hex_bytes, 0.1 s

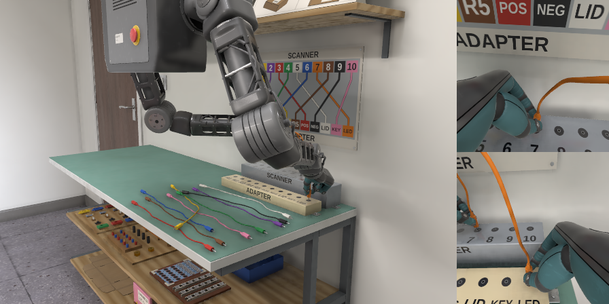R 267 376 1196, -22 82 53, 92 -1 39, 0, tips 15 37 124, 16 58 127, 6 45 63, -10 43 56. L 263 335 1367, 48 82 -30, -53 -1 -85, 0, tips 15 -38 125, 16 -59 126, 6 -45 63, -10 -43 56. Base. Camera 444, 0 20 98, 100 0 0

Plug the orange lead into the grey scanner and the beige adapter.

800800800800800800FFF80D81880180D7F07FF800800800800800800800800800800800800FFF8017EF7F28008197F4800800800800800800800800800
